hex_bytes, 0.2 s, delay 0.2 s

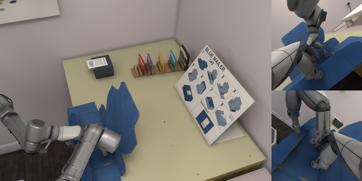R -148 1056 679, 0 100 1, -34 -1 94, 50, tips 13 18 134, 25 83 136, 7 84 135, -11 84 131. L -214 1014 664, 41 91 8, -89 42 -18, 46, tips 12 -13 134, 25 -74 135, 6 -76 135, -11 -73 131. Base. Camera 1074, 0 71 71, 100 -1 0

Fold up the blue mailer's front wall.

8008008008008008008638008008008008008008008008008008008007FF807802800800800C4680D7BE7FF80080F7F9800800800800800800800800800
